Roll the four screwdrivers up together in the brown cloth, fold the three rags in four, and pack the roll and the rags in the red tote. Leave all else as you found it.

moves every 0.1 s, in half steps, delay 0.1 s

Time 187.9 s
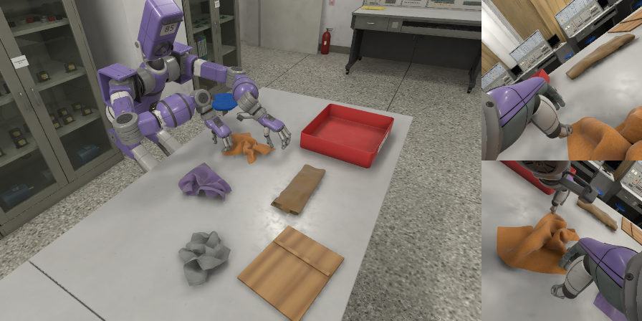C536 R467684525486598517584521449041t515519625i521575625m504575625r487576621e389641489 L527684521522597487417525550041t515481625i521425626m504425625r487424622e483645614

L500510500
hold
L500508500
Rm500501501
R500502500 L502508502t501502500
R494502504 L504508508
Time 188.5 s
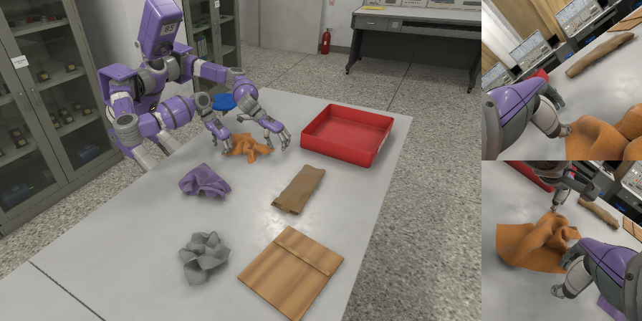C536 R467685525486598517584521449041t515519625i521575625m504575625r487576621e389642489 L527685521522597487417525550040t514480624i521425626m504425625r487424622e483645614

R488502507 L507508518
R480502509 L511506527t499503501
R475504511 L512506531
R473504513e484492493 L514506533t498505501
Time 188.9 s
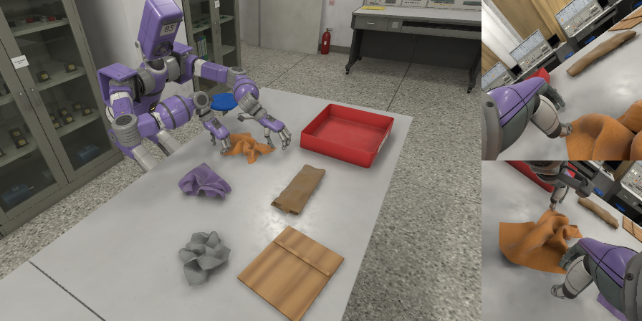C536 R464685527486598517584520449042t515519625i521575625m504575625r487576621e387642489 L528685524522597487417525550039t517479624i521425626m504425625r487424622e484645619

R473502513e484494493 L514506535
R473502513 L514508535t498506500
R473504513m499501501 L514508535t497506500
R475504513 L512508535
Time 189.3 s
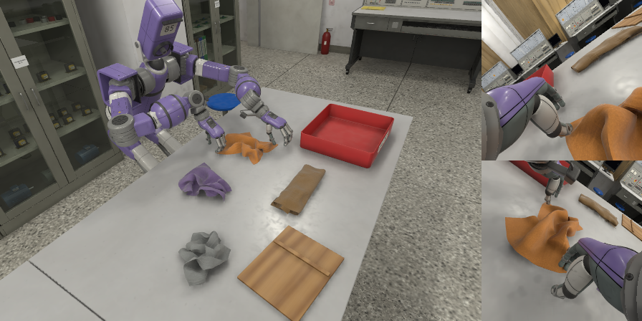C536 R459685529487598516584520449042t515519625i521575625m504575625r487576621e384641488 L531685531522597486417526550040t516480624i521425626m504425625r487424622e486646625

R475504513 L514508535
R473504513m500502501 L514508535e506498534
R473504513 L514508535t498505501e506496532
R473504513 L514508535
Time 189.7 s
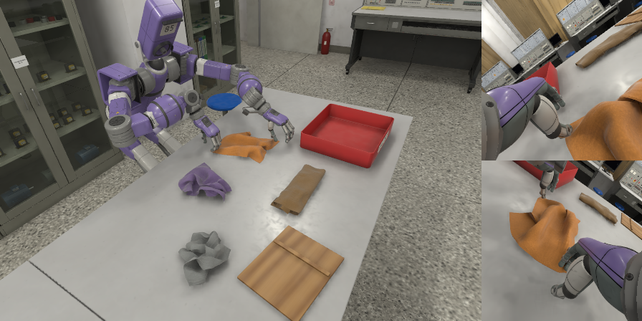C536 R454685532487598516584520449041t515519625i521575625m503575625r487576621e382641487 L533685537522597486417526550041t515481624i521425626m504425625r487424622e487646630

R475504513 L512508533t497505501
R477504511 L510508531
R480504509 L511508527
Rm501502501 L507510516t498504500
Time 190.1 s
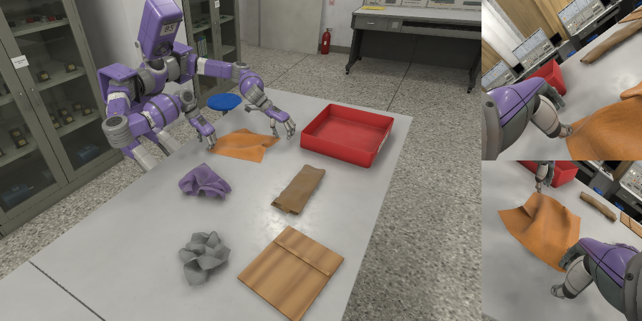C536 R449685534487598516584520449042t515519625i521575625m504575625r487576621e380641487 L535685543522597486417526550042t515482625i521425626m504425625r487424622e488645636

hold
hold
hold
Lt499503500
